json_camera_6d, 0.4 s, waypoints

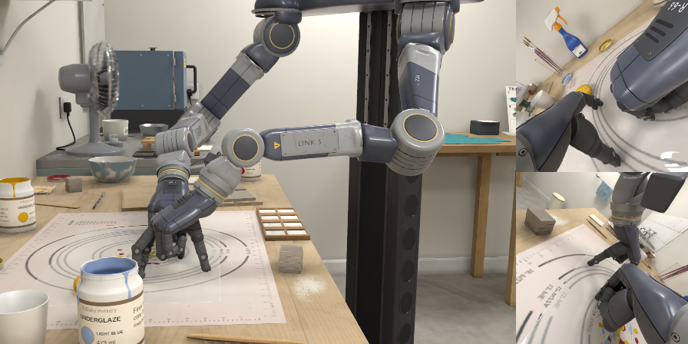R -146 149 1086, 1 100 -3, 7 -3 -100, 0, tips 21 44 81, 18 48 125, 6 43 74, -10 40 66, -22 39 60. L -145 163 996, -3 99 17, 95 -2 31, 96, tips 15 9 124, 23 -102 125, 6 -103 125, -10 -40 66, -22 -39 60. Base. Camera 1206, 0 -99 -17
{"right": {"position": [-0.146, 0.149, 1.086], "rotation": [0.997, -0.010, 0.071, 0.070, -0.029, -0.997], "gripper": 0.000, "thumb": [0.021, 0.044, 0.081], "index": [0.018, 0.048, 0.125], "middle": [0.006, 0.043, 0.074], "ring": [-0.010, 0.040, 0.066], "little": [-0.022, 0.039, 0.060]}, "left": {"position": [-0.145, 0.163, 0.996], "rotation": [-0.308, -0.166, 0.937, 0.951, -0.025, 0.308], "gripper": 0.096, "thumb": [0.015, 0.009, 0.124], "index": [0.023, -0.102, 0.125], "middle": [0.006, -0.103, 0.125], "ring": [-0.010, -0.040, 0.066], "little": [-0.022, -0.039, 0.060]}, "base": [0.000, 0.000, 0.000]}

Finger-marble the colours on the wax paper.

{"right": {"position": [-0.146, 0.153, 1.086], "rotation": [0.997, -0.002, 0.072, 0.072, -0.029, -0.997], "gripper": 0.000, "thumb": [0.021, 0.044, 0.081], "index": [0.017, 0.048, 0.124], "middle": [0.006, 0.043, 0.075], "ring": [-0.010, 0.040, 0.067], "little": [-0.022, 0.039, 0.060]}, "left": {"position": [-0.144, 0.164, 0.996], "rotation": [-0.308, -0.166, 0.937, 0.951, -0.025, 0.309], "gripper": 0.096, "thumb": [0.015, 0.009, 0.125], "index": [0.024, -0.102, 0.125], "middle": [0.006, -0.103, 0.125], "ring": [-0.010, -0.040, 0.066], "little": [-0.021, -0.039, 0.060]}, "base": [0.000, 0.000, 0.000]}
